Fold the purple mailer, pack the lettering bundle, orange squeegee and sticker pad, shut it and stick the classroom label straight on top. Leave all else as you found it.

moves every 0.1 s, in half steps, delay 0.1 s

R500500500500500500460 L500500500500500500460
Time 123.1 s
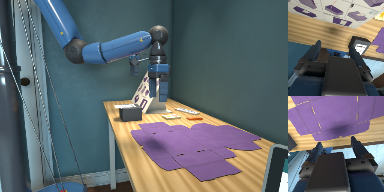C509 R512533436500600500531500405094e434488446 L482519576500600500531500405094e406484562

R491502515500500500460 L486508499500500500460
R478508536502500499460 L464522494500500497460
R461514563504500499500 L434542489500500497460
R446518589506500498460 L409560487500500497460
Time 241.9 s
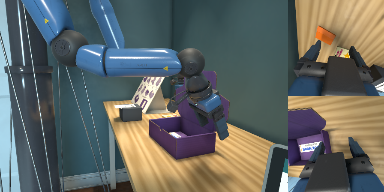C509 R553550395541587529536514408080e450489386 L557559517512599501411512456094e472495499

L547496526501540514500
L524498514501522507500
hold
hold
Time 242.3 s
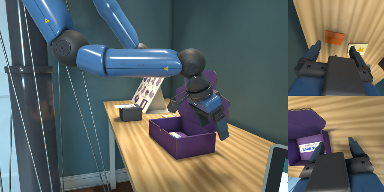C509 R553550394541587529536514408080e450489386 L568559522499600500401499485094e492485504

hold
L500500500
R500498500
Re498512501 L501498502e496514498
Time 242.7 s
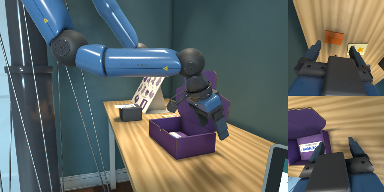C509 R553550394541587529536514408080e450489386 L568559522500600500401500485094e492485504

Re498522501 L500498500e494526499
Re498528501 Le493532498
R500498500e500528500 Le496530498
R500500500e500524500 L500500500e497526500
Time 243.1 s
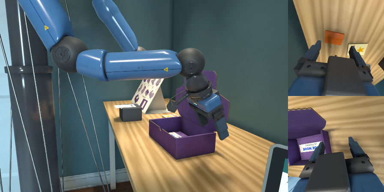C509 R553550394541587529536514408080e450494386 L568559522500600500401500485094e491490504

Re500514500 Le497516500
L500500500500502500500
hold
hold
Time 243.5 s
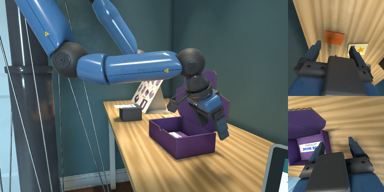C509 R553550394541587529536514408080e449497386 L568559522500600500401500486094e490493504

hold
L508498504500494500500
L517498504500490500500
L513498503
L504500502
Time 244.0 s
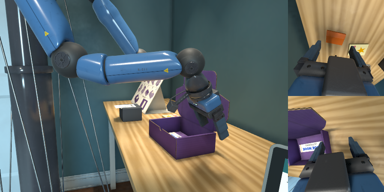C509 R553550394541587529536514408080e449497386 L570559523500600500402500482094e492492504

hold
hold
hold
hold
